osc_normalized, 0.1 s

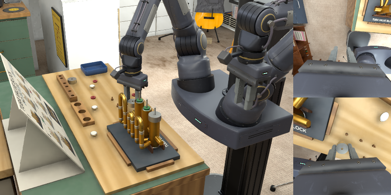R 385 -83 918, 0 0 -100, 47 -88 0, 38. L 267 377 1125, -1 0 -100, 0 -100 0, 29. Base. Camera 856 996 1583, -39 -79 -48, -90 44 1

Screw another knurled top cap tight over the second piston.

[0.013, 0.077, 0.106, 0.000, 0.001, 0.260, 0.42, -0.003, -0.001, 0.001, 0.000, 0.000, 0.000, 0.47, 0.000, 0.000, 0.000]
